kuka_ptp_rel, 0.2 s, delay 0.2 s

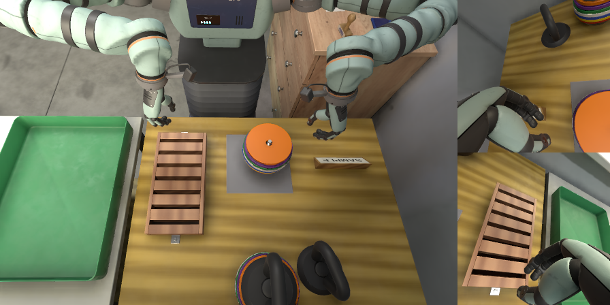R joints 111 67 -83 126 128 -106 151, 418 -133 184, -33 23 -91, 75 -53 -41, 17, tips 13 24 104, 20 54 105, 5 54 105. L joints 96 80 -70 120 128 -114 144, 458 237 187, -29 -29 -91, -65 -64 41, 18, tips 13 -24 104, 20 -55 105, 6 -55 105. Torso joints 178. Base. Camera 773 9 715, -42 2 -91, 0 100 2

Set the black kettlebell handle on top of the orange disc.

R: PTP_REL {A1 -0.14, A2 0.39, A3 0.03, A4 0.20, A5 -0.10, A6 0.05, A7 -0.22}
R: GRIP(17.2)
L: PTP_REL {A1 0.30, A2 -0.13, A3 -0.11, A4 0.25, A5 0.24, A6 -0.14, A7 0.50}
L: GRIP(18.6)
